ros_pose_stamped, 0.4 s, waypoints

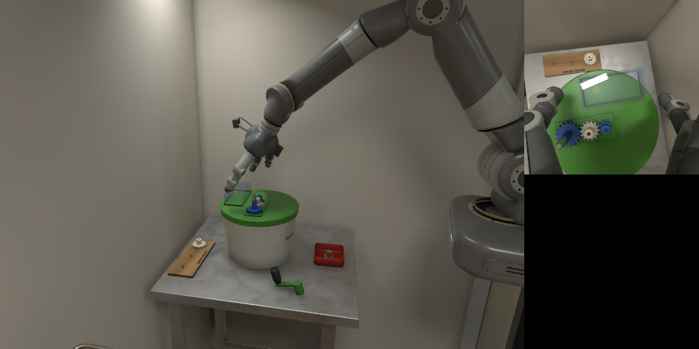R 737 -33 253, 49 -6 -87, 0 -100 7, 137, tips 0 -82 176, 30 125 157, 0 79 178, -30 125 157. Camera 269 914 612, 37 -87 -32, -92 -39 0
pose: {position: {x: 0.7373, y: -0.0331, z: 0.2530}, orientation: {x: 0.967, y: 0.008, z: 0.254, w: 0.034}}
gripper: {position: 0.1374}
thumb: {thumb_x: 0.0000, thumb_y: -0.0817, thumb_z: 0.1759}
index: {index_x: 0.0303, index_y: 0.1247, index_z: 0.1568}
middle: {middle_x: 0.0000, middle_y: 0.0790, middle_z: 0.1778}
ring: {ring_x: -0.0303, ring_y: 0.1249, ring_z: 0.1568}

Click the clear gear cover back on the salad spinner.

pose: {position: {x: 0.7537, y: -0.0427, z: 0.2457}, orientation: {x: 0.954, y: 0.102, z: 0.283, w: 0.001}}
gripper: {position: 0.1376}
thumb: {thumb_x: 0.0000, thumb_y: -0.0823, thumb_z: 0.1757}
index: {index_x: 0.0303, index_y: 0.1249, index_z: 0.1566}
middle: {middle_x: 0.0000, middle_y: 0.0789, middle_z: 0.1777}
ring: {ring_x: -0.0303, ring_y: 0.1251, ring_z: 0.1564}
